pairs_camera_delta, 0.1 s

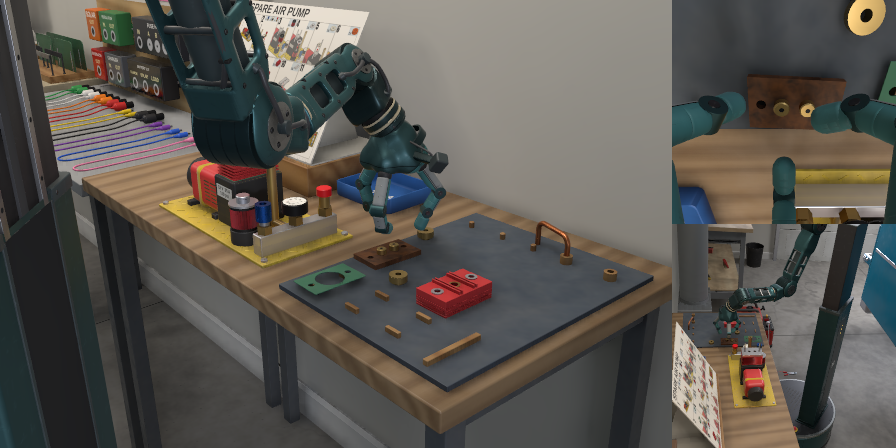R 86 2 1101, 2 92 38, -99 7 -12, 51, tips 0 -40 148, 26 15 137, -27 16 138. Base. Camera 468, -3 -93 -38

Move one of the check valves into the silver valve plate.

position x=+5 y=+8 z=+0 rotation rx=+0.2 ry=+0.4 rz=-0.2 grip=-8 thumb thumb_x=+0 thumb_y=+11 thumb_z=-11 index index_x=-1 index_y=+0 index_z=-1 middle middle_x=+3 middle_y=-2 middle_z=-1 | base forward=+0 left=+0 turn_left=+0.0
